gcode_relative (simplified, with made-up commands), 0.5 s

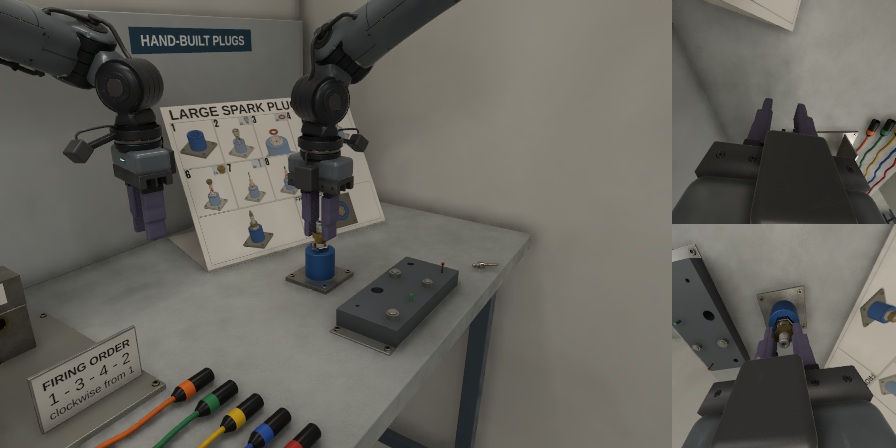R 439 -224 89, 0 0 -100, 72 70 0, 25. L 441 40 112, 0 0 -100, -85 -52 0, 33. Base. Camera -300 -93 387, 91 -19 -36, -20 -98 1

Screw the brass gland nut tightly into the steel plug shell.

T1 G91 G1 X-0.2 Y0.2 Z-8.2 A0.0 B0.0 C0.0 S19.5
